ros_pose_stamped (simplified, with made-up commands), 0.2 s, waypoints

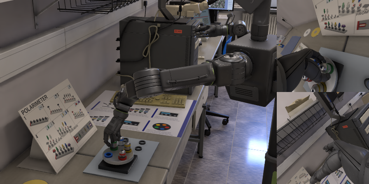R 442 -272 471, 48 86 -15, 87 -49 -6, 81, tips 13 -10 103, 18 89 104, 3 90 105, -11 90 102, -24 88 86. L 507 353 96, -4 -20 -98, -23 -95 20, 32, tips 12 -17 104, 20 -61 105, 6 -61 105, -9 -34 55, -18 -33 50. Base. Camera -402 1450 871, 54 -76 -36, -81 -58 0
right_pose: {position: {x: 0.4425, y: -0.2718, z: 0.4709}, orientation: {x: -0.667, y: -0.364, z: -0.550, w: 0.347}}
right_gripper: {position: 0.0806}
right_thumb: {thumb_x: 0.0125, thumb_y: -0.0104, thumb_z: 0.1033}
right_index: {index_x: 0.0178, index_y: 0.0890, index_z: 0.1043}
right_middle: {middle_x: 0.0033, middle_y: 0.0896, middle_z: 0.1053}
right_ring: {ring_x: -0.0106, ring_y: 0.0899, ring_z: 0.1022}
right_little: {little_x: -0.0236, little_y: 0.0878, little_z: 0.0858}
left_pose: {position: {x: 0.5065, y: 0.3531, z: 0.0957}, orientation: {x: 0.988, y: -0.117, z: -0.007, w: 0.101}}
left_gripper: {position: 0.0316}
left_thumb: {thumb_x: 0.0121, thumb_y: -0.0170, thumb_z: 0.1044}
left_index: {index_x: 0.0200, index_y: -0.0608, index_z: 0.1051}
left_middle: {middle_x: 0.0058, middle_y: -0.0615, middle_z: 0.1054}
left_ring: {ring_x: -0.0085, ring_y: -0.0337, ring_z: 0.0552}
left_little: {little_x: -0.0181, little_y: -0.0328, little_z: 0.0499}
base: {forward: 0.0000, left: 0.0000, turn_left: 0.000}

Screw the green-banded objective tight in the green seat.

right_pose: {position: {x: 0.4427, y: -0.2720, z: 0.4708}, orientation: {x: -0.667, y: -0.364, z: -0.550, w: 0.347}}
left_pose: {position: {x: 0.5061, y: 0.3541, z: 0.0968}, orientation: {x: 0.975, y: 0.201, z: 0.020, w: 0.094}}
left_gripper: {position: 0.0317}
left_thumb: {thumb_x: 0.0122, thumb_y: -0.0165, thumb_z: 0.1045}
left_index: {index_x: 0.0199, index_y: -0.0607, index_z: 0.1051}
left_middle: {middle_x: 0.0058, middle_y: -0.0616, middle_z: 0.1054}
left_ring: {ring_x: -0.0087, ring_y: -0.0338, ring_z: 0.0548}
left_little: {little_x: -0.0179, little_y: -0.0329, little_z: 0.0494}
base: {forward: 0.0000, left: 0.0001, turn_left: 0.000}
